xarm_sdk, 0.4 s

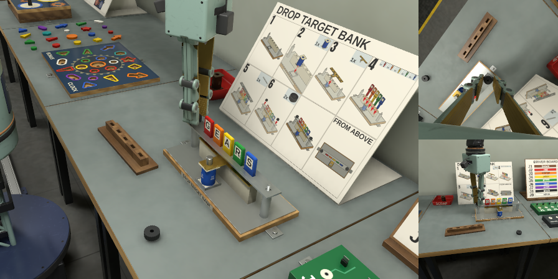R 453 -580 107, 0 0 -100, 83 56 0, 32. Base. Camera 81 -1218 506, 45 71 -54, 86 -51 6
arm.set_servo_cartesian([452.8, -579.6, 107.0, -179.9, 0.2, 124.4])
arm.set_gripper_position(152)
base.move(0.0, 0.0, 0.0)

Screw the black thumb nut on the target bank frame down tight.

arm.set_servo_cartesian([452.7, -579.6, 107.1, -179.9, 0.2, 163.7])
base.move(0.0, 0.2, 0.0)
